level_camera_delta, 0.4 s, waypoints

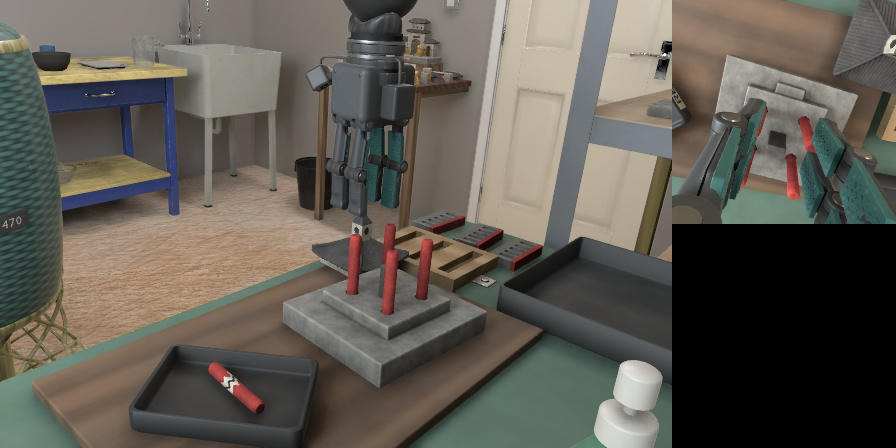R 46 211 663, 0 100 0, 75 0 67, 41. Camera 387, 2 36 93, 100 -5 0

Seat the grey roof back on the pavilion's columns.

R507542649500500500499
